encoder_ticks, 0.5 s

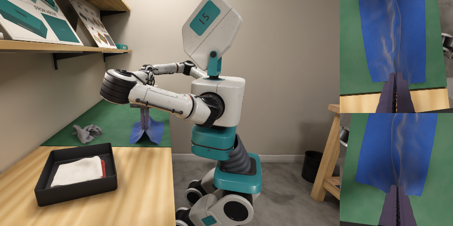R joints 112 30 -104 89 -69 85 -61, 491 -128 85, -1 6 -100, 90 45 2, 2. L joints 116 45 -100 125 -74 77 15, 371 113 87, 11 -17 -98, -89 -45 -2, 3. Torso joints 223. Base. Camera -69 876 443, 35 -88 -31, -92 -38 2
3324,2395,863,3060,1268,3016,1355,2,3371,2556,915,3465,1209,2918,2218,3,223,0,0,2048

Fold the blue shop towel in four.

3373,2397,902,3028,1270,3028,1348,0,3451,2532,944,3412,1237,2986,2181,6,224,0,0,2048
